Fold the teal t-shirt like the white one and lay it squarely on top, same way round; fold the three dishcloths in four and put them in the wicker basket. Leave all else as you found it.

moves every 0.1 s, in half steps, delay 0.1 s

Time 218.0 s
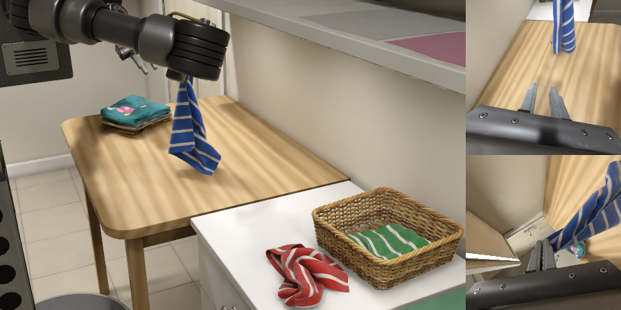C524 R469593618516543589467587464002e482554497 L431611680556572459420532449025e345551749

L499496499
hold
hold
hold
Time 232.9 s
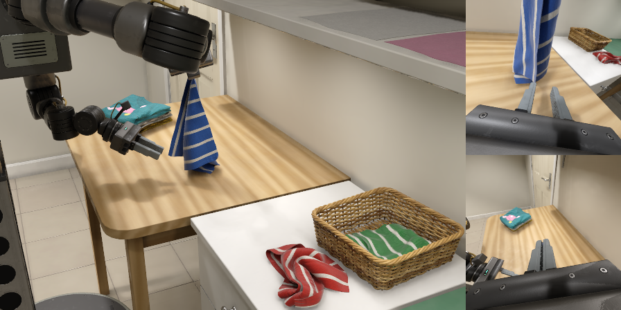C524 R470591605496544590597478514002e474546481 L446650598589544488486500401030e348629657

L519506509
L523506510
L526506510
L524506509
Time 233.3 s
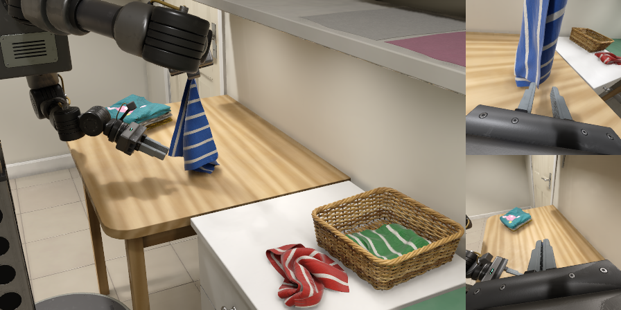C524 R470591605496544590597478514002e474546481 L450652600589544488486500401030e351629659

L524506509
L520504508
L516504507
L510504504
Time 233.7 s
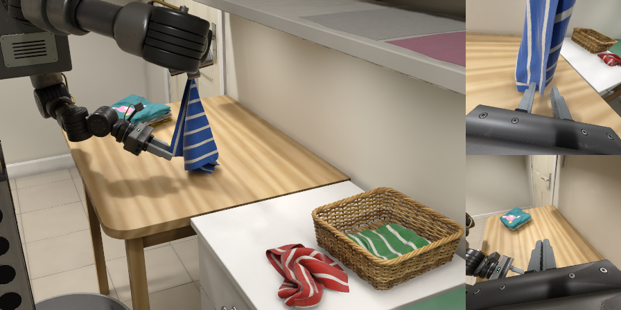C524 R470591605496544590597478514002e474546481 L454653601589544488486500401030e354628660

hold
hold
hold
L500498506500500500483
L502498510
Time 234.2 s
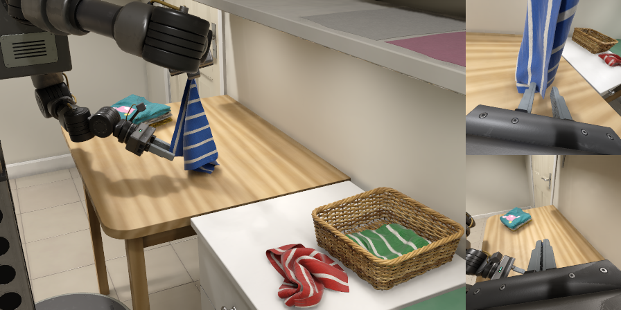C524 R470591605496544590597478514002e474546481 L455653602589544488486500401030e355628660

L500500508
hold
hold
hold
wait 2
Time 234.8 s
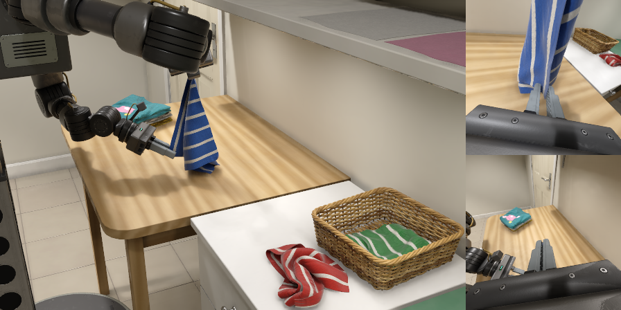C524 R470591605496544590597478514002e474546481 L455653603589544488486500401013e355628661

L500500500500500500494
L500500500500500500494
L500500500500500500495
hold
L500498500500500500495
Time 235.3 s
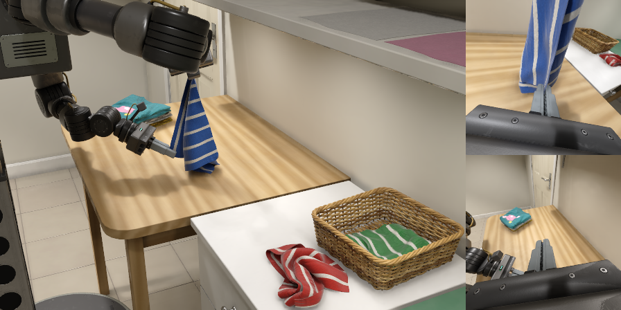C524 R470591605496544590597478514002e474546481 L455653603589544488486500401002e355628661

hold
hold
hold
hold
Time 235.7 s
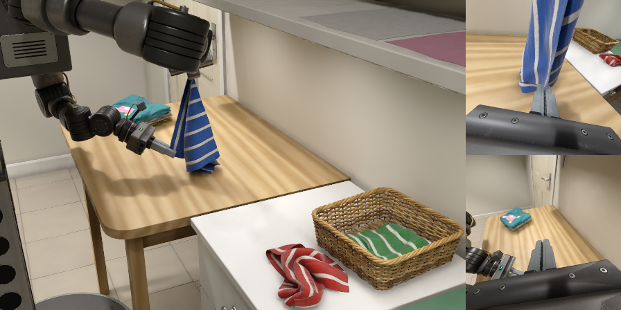C524 R470591605496544590597478514002e474546481 L455653603589544488486500401002e355628661

hold
R500500494500498500500 L497492509503506500500
R500502489499496501500 L496484516504512501500e509494549
R499502483499496501500 L494472527506522503500
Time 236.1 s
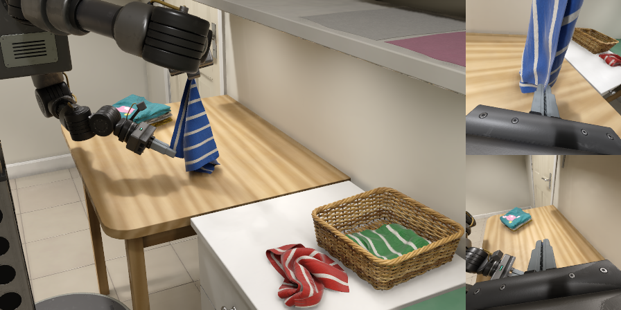C524 R470591605496544590597479515002e474546481 L455653603589544487485501401002e355628662

R498504482497494503500 L494466533507528501500
R496504477497494503500 L493458540509534503500
R496506475497492503500 L490454540509536503500
R496506475497492503500 L487450540510538504500
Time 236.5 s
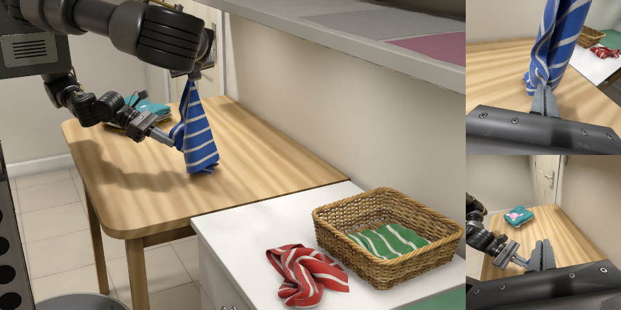C524 R469592601492545589596481519002e471545478 L454646609585546474468505405002e358625680

R496506475497492503500 L484450537510538504500
R495508476499494504500 L483450539510536504500
R494508478499494504500 L482450537509534505500e553412610
R491508478500494503500 L480448536509530505500e556408596
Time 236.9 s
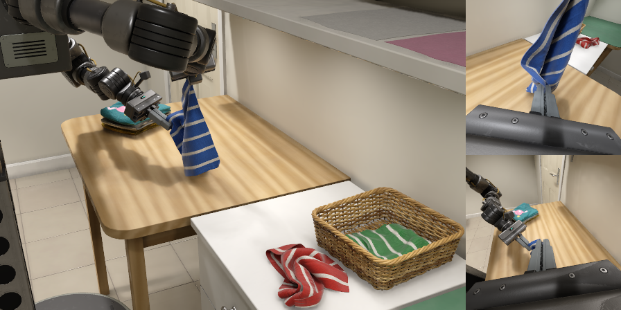C524 R469593596487546588596483524002e469544475 L451636617575550457446511417002e365612704

R491508478500494503500 L479448535507526507500e554406583
R491510478500494503500 L479450532506524508500
R491510478500494503500 L479448532506524508500
R491510478502494504500 L479446532507524507500
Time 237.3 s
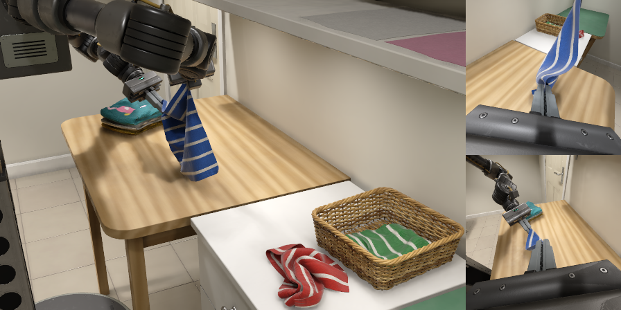C524 R467595592482546587595485527002e466544472 L447626624565555447431513428002e375595721

R491510478502496504500 L477446533507524507500
R489510479502496504500 L479444532506524508500
R488510481500494503500 L479444532506522508500
R488510483500494503500 L478446529507522507500
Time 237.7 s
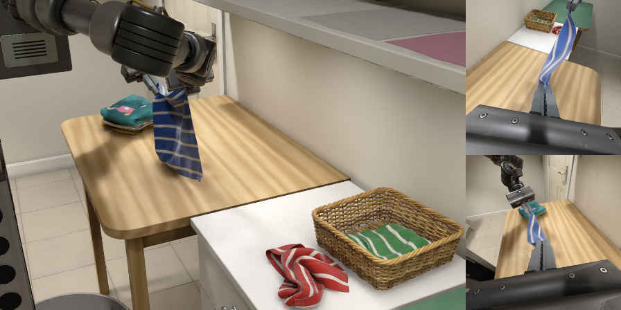C524 R465597587478545587595487530002e463544469 L443615631554560441420512441002e381577731

R488510483 L480450525507520507500
R491510486500498503500 L484460520506516505500
R493506490501496501500 L488470516503512506500
R497504494 L492482509
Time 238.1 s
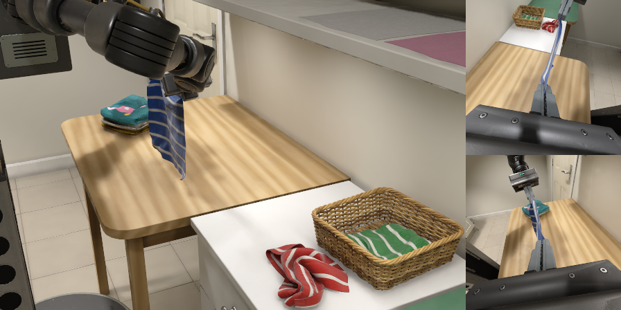C524 R463599584475544586594489533002e462544467 L439605636543565438413511452002e383563736

hold
hold
hold
hold
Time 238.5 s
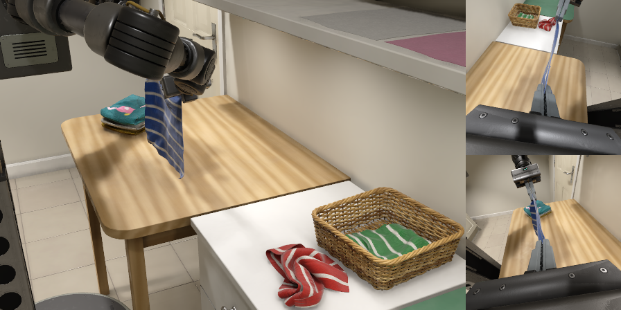C524 R462600584474543586593489534002e462545467 L438603637540566437412510455002e384560737

hold
hold
hold
hold
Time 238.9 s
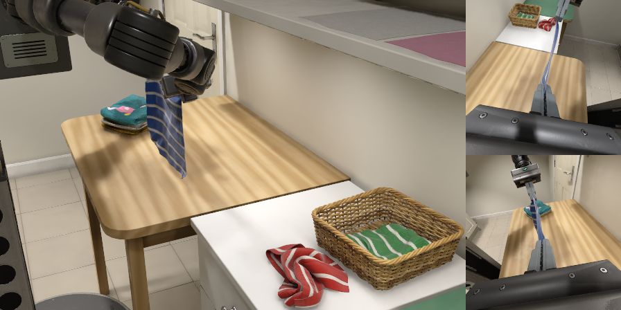C524 R462600584474543586593489534002e462545467 L438603637540566437412510455002e384560737

hold
hold
hold
hold
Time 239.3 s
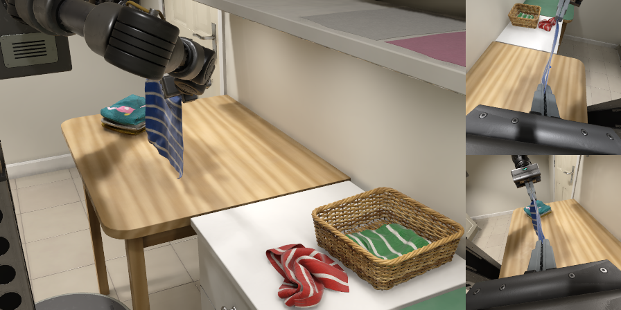C524 R462600584474543586593489534002e462545467 L438603637540566437412510455002e384560737

hold
hold
hold
hold
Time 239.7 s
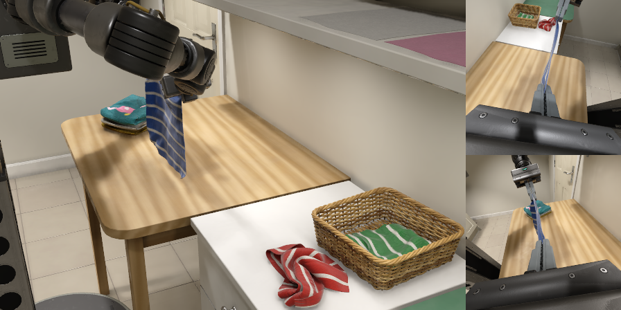C524 R462600584474543586593489534002e462545467 L438603637540566437412510455002e384560737

hold
hold
hold
hold
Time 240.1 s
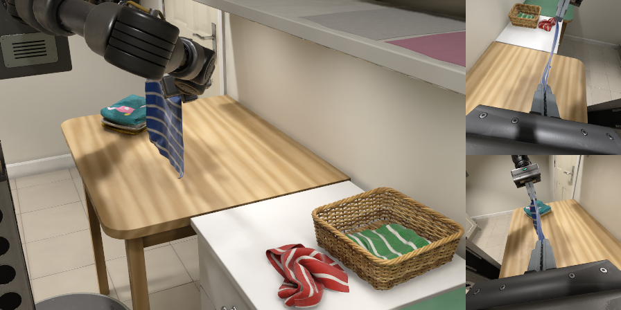C524 R462600584474543586593489534002e462545467 L438603637540566437412510455002e384560737

hold
hold
hold
R510506501497502500500 L510504504501498496500
R519512506499502499500 L519510506505496491500
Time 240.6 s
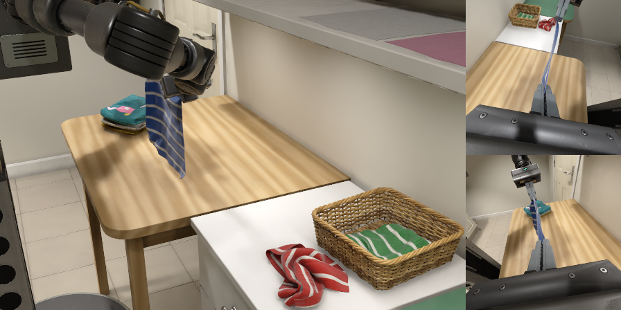C524 R462600584474543586593489534002e462545467 L438603637540566437412510455002e384560737

R530518512499504499500 L531518510509494487500
R539522514500504497500 L539524514511492485500
R544528517500504497500 L546528515514490483500e504522493
R545532520500506497500 L544530517515490481500
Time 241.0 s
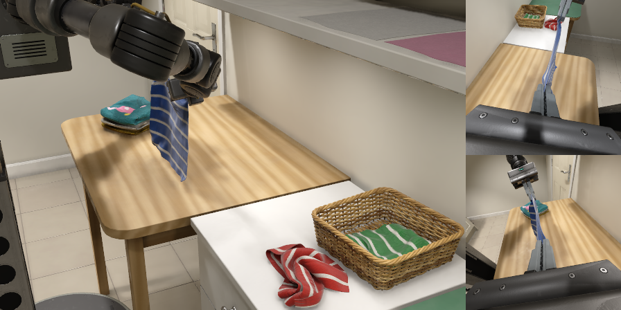C524 R467603586475543587594488532002e464546470 L444606639547566442414519452002e384563736

R545534520500504497500 L544534517515490484500
R543536518500504497500 L543538518515490490500
R540538518500502497500 L540540518515492495500
R537540518 L539540520515494498500
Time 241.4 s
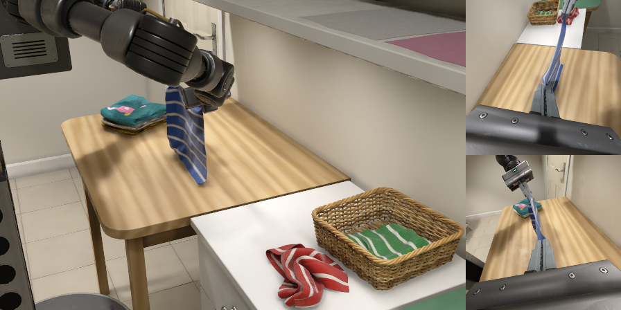C524 R476609590478543587594487530002e468550476 L452613642557566452420533450002e386568733

R539540517499500499500e524516536 L537542518515494498500
R539542517499502499500e522514535 L535542519517494497500
R537542518 L535542519517494497500
R536542517497502497500 L536540520515494498500
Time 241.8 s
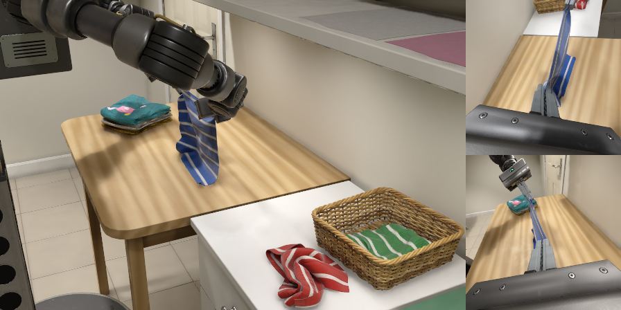C524 R484618593479544587594486530002e473554482 L460621646560570462422539451002e389571730

R537540516 L536540520517492499500
R539540517 L537540518517494502500
R539540517499500499500 L537540518517494505500
R539538517 L539538520517494505500
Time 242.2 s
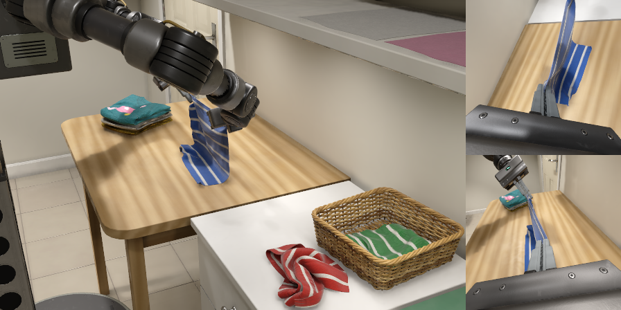C524 R491626597480545587595485529002e476558490 L467629650561574472425545452002e394574725

R540538518497500497500 L538538521517494505500
R540538518 L538538521517494505500e537496472
R537536518497502497500 L536536520517496505500
R535534516 L535530519517496505500
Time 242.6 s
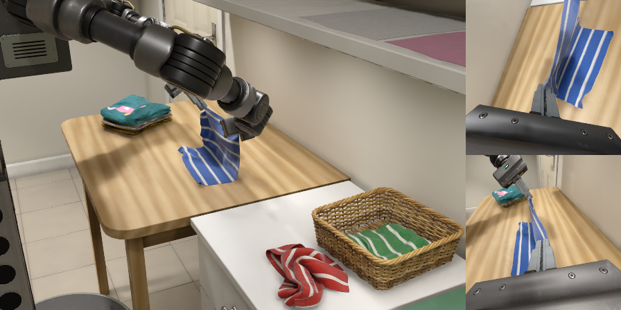C524 R499634600480546586594485530002e480562498 L475637654559579484424547455002e400574720

R527526512 L527526515513496504500
R520520508497500500500 L520518511509496503500
R510510507 L509510505504498501500
hold
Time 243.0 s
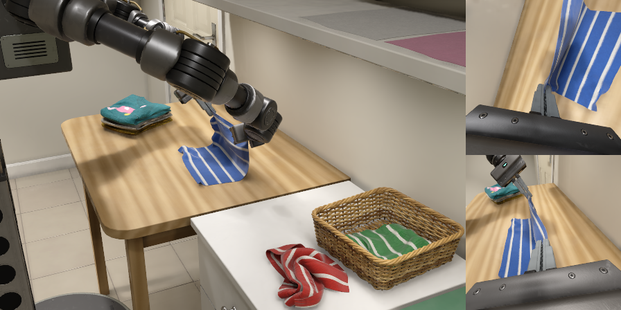C524 R505639603481547586594485529002e481566504 L481643657557582492424549457002e406574715

L499500501
R499498499
hold
hold
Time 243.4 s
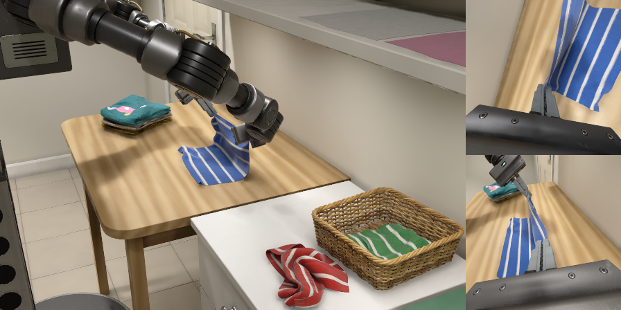C524 R506640603481548586594485529002e481566505 L481643657557582493424549457002e406574714

hold
hold
R493502496501500499500 L499500499501502499500
R484506491500500497500 L498500496503504497500
R475510485501500496500 L494502492501506496500
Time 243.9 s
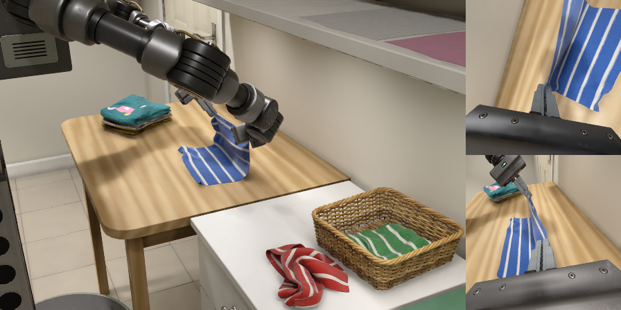C524 R505640603481548586594485529002e481566505 L481643657557582493424549457002e406574714

R470512483500500494500 L490502490501506496500
R464514480501500493500 L487504491503508494500
R460516482501500493500 L485504489503508491500
R460520482500500494500 L483508489503508491500
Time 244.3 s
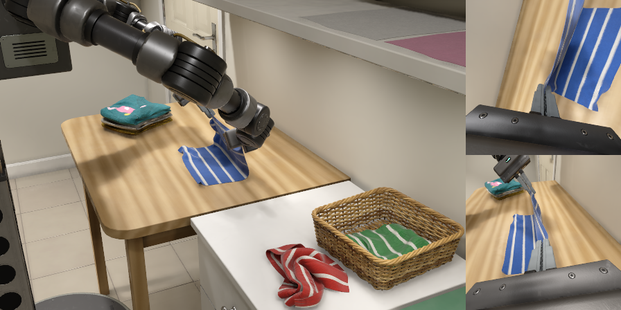C524 R500642600483548586594481529002e479567500 L480644655559580492424552462002e405575715

R461522483500498494500 L480510487501508493500
R463524482500496492500 L478512488503506494500
R464526483501494490500 L473516488504504493500
R463526487501490490500 L469522490507500493500
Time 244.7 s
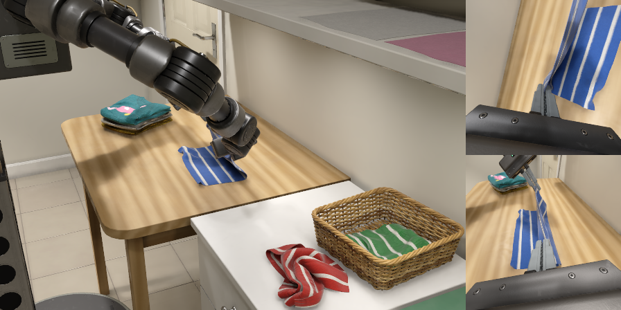C524 R492647596484549586592477530002e476568496 L476646653563577489425556466002e401578717

R463528487500490489500 L466526490505498491500
R466528490500490489500 L463532490504498493500e480522498
R466532490500488489500 L463534490504498493500
R467532491500488489500 L466532490507498493500
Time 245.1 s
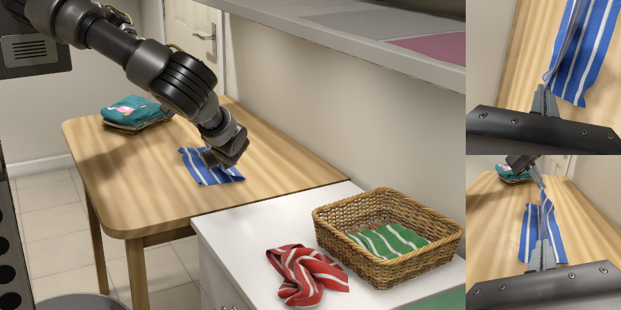C524 R485652594483550585588470536002e474571494 L469651651566574493428561468002e397583717

R467532491500488489500 L467534491507498493500
R469532490500488489500 L470532491505498494500
R473530491500490489500 L474530492504498496500
R480524492500492492500 L481524494504498496500
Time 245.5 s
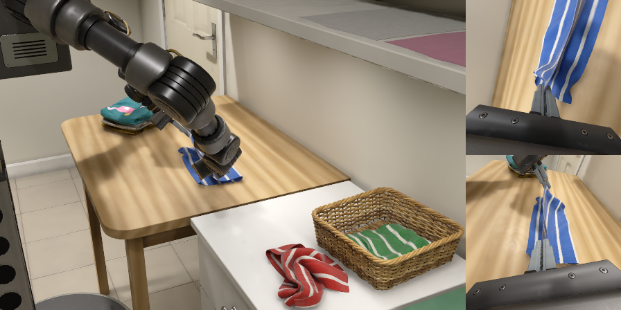C524 R478658592479552583582463543002e474573495 L463658649570572496431565469002e394587715

R486518495501494493500 L484518496
R491512497 L491510497
L497504500501500499500
hold
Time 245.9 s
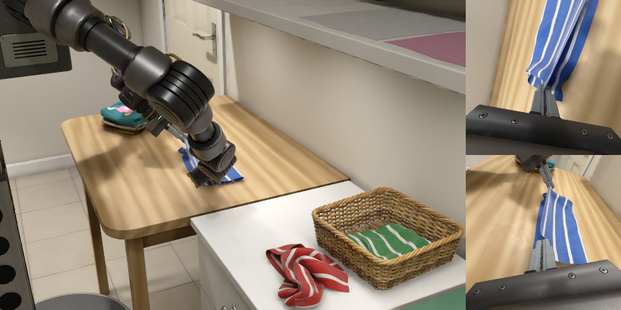C524 R475663591479552582579459546002e473575496 L460661648571571498432567470002e395589714

hold
hold
hold
R504494501499500501500 L503492500503498503500
R509488503500502503500 L506486503506496503500
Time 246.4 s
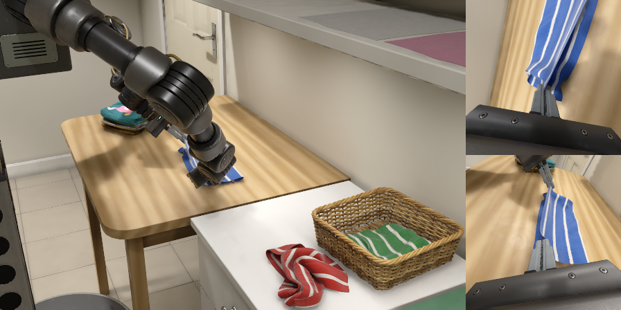C524 R475663591479552583579459546002e473575496 L460662648571570499433568470002e395589713

R514482505500506506500 L509478505510496504500
R516480507499508507500 L513472507513496507500
R520476508499508507500 L517466508516494507500
R521474506500508508500 L520466511516492507500
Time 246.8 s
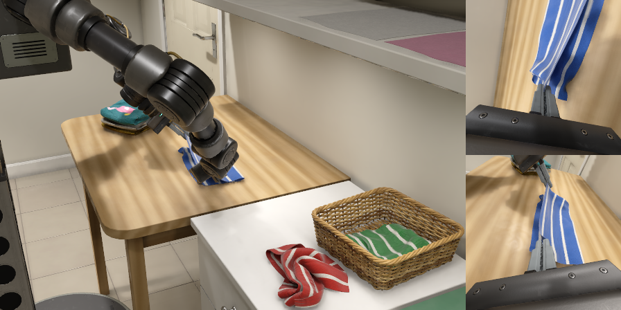C524 R477660592479552583582462544002e473574496 L461658649569572505431567473002e395590713

R523472508500508508500 L522468512514494505500
R524474509499508510500 L522468512512494505500
R524474509499506510500 L524468512510496504500
R524474509500506508500 L527470512509496503500
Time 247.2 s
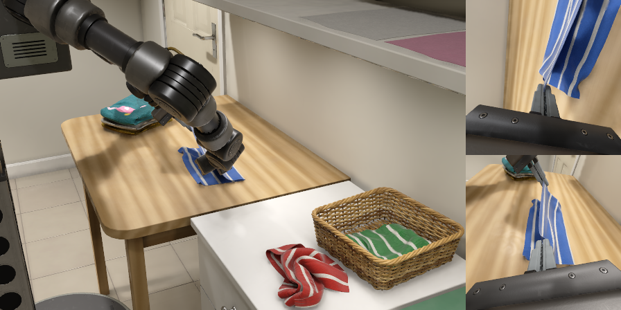C524 R482654593481551584586467539002e474572495 L466651651565574515429567476002e390598708

R527474509500506508500 L530470512510496501500
R527478509499506507500 L530472512507496501500
R527478509499506507500 L530474512507498501500
R526480508499506507500 L526478510507498501500
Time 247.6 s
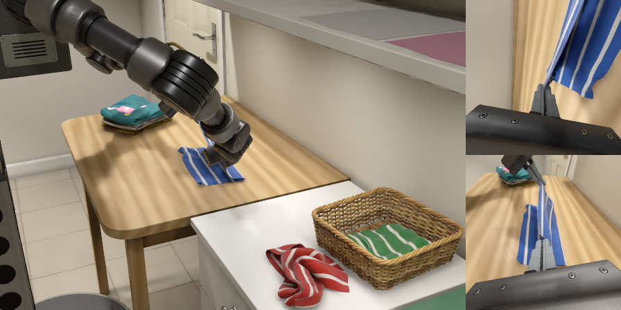C524 R487650595481550585589473536002e475569496 L471645653563574521429567478002e389604701

R520482505500504506500 L523482508
R513488504499504504500 L517488505504498501500
R507494501500502503500 L510492504
hold
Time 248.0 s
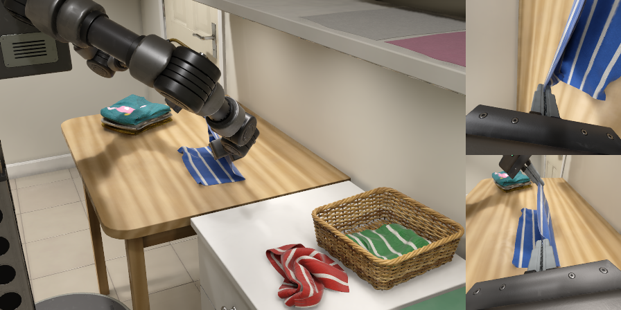C524 R491646596482550585591476533002e476568496 L476642655562574524428567480002e391605697

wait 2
L500500500
R500500500
L499502499
R494504497500500497500 L493504499
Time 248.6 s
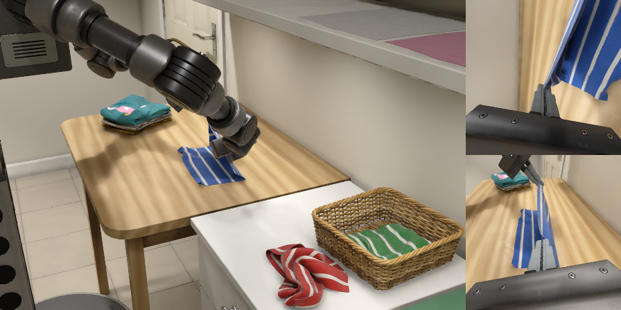C524 R492646596482549585592477533002e476568496 L476642655562574525428567480002e391605696

R487510496500498497500 L486510498
R479516494500496494500e500500500 L480516495500500497500
R474520492500494494500 L474520492
R474520492500494492500 L473524491500500497500
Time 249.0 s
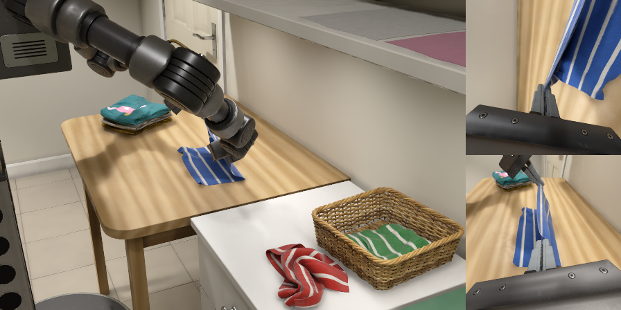C524 R489648596482550585591475534002e476568496 L474644654563574525429567480002e391604698

R473524491500494492500 L470528491501500499500
R473524491500496492500 L471528493
R473524491501494493500 L473528491501502499500
R476522491500494492500 L473530491501502496500
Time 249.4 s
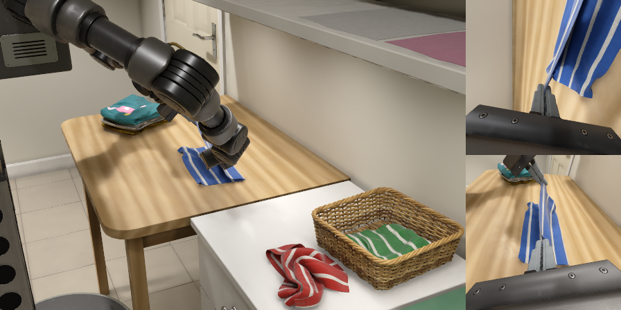C524 R484652594481551584588470538002e475570496 L469649653564573525430568480002e393600703

R476524491500492492500 L474530492501500496500
R477524492498492490500 L474532492501500496500
R477524492498492490500 L474532492501500496500
R479522494497492492500 L477532492501500496500
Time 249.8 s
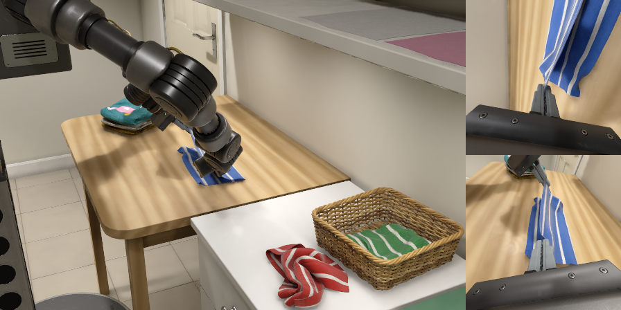C524 R479657593480552583584465542002e474572496 L463655651566571526432571481002e399593705

R481524494497492492500 L479534494501500496500
R484522493497492492500 L483532495503500494500
R486522495497494492500 L487528496503500491500
R491518497496496493500 L491524497503500491500
